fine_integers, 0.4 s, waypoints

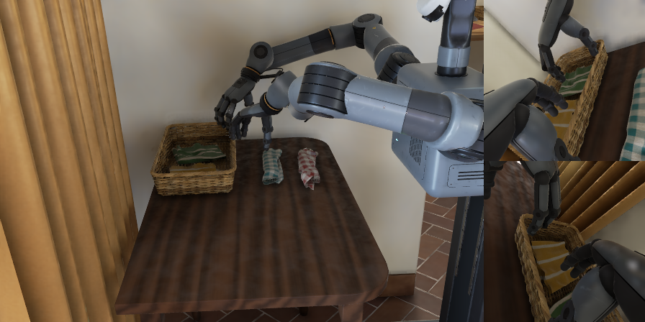R 529 -397 150, 10 -5 -99, 75 66 4, 77, tips 17 0 124, 28 93 125, 6 93 125, -17 93 121. L 486 -248 144, 12 -10 -99, -69 70 -15, 79, tips 17 1 124, 28 -94 125, 6 -94 124, -17 -95 121. Base. Camera 538 1063 648, -1 -92 -40, -100 3 -4
52900,-39744,14973,12561,27604,-133,7669,1688,-9,12351,2779,9304,12488,560,9318,12480,-1674,9333,12142,48573,-24830,14418,-11627,28265,-2074,7863,1684,90,12377,2791,-9421,12480,560,-9425,12432,-1687,-9468,12118,0,0,0

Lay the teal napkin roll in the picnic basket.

44649,-42165,11605,17092,26098,174,7625,1701,2,12355,2761,9301,12481,560,9371,12480,-1650,9310,12137,43986,-27016,11458,-16173,27056,-1505,7897,1700,41,12368,2794,-9374,12474,560,-9376,12430,-1671,-9489,12116,5,0,-1
